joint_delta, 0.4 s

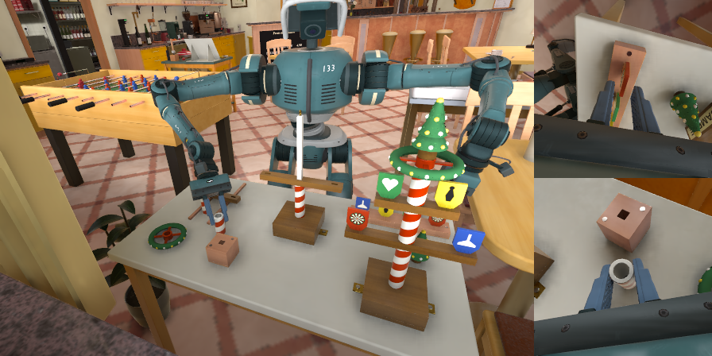R joints 89 60 -114 107 54 -26 -143, 539 -218 57, 60 38 -71, 53 -85 0, 27. L joints 109 69 -122 94 -72 73 -82, 442 376 89, -4 -20 -98, 98 -21 0, 23. Torso joints 281. Base. Camera 1142 64 550, -85 -19 -49, -19 98 -5

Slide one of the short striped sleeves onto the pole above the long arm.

R509503498503511497492494 B500500500
